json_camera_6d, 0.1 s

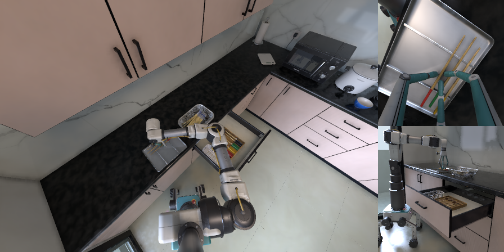R -213 144 1008, 0 50 87, -70 -62 36, 19, tips 0 -16 199, 14 8 199, -14 8 199. Base. Camera 1162, 0 -50 -87
{"arm": {"position": [-0.213, 0.144, 1.008], "rotation": [-0.714, 0.610, -0.344, -0.700, -0.618, 0.356], "gripper": 0.019, "thumb": [0.000, -0.016, 0.199], "index": [0.014, 0.008, 0.199], "middle": [-0.014, 0.008, 0.199]}, "base": [0.000, 0.000, 0.000]}

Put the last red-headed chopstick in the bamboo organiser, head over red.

{"arm": {"position": [-0.212, 0.147, 1.011], "rotation": [-0.714, 0.610, -0.344, -0.700, -0.619, 0.356], "gripper": 0.019, "thumb": [0.000, -0.016, 0.199], "index": [0.014, 0.008, 0.200], "middle": [-0.013, 0.008, 0.199]}, "base": [0.000, 0.000, 0.000]}
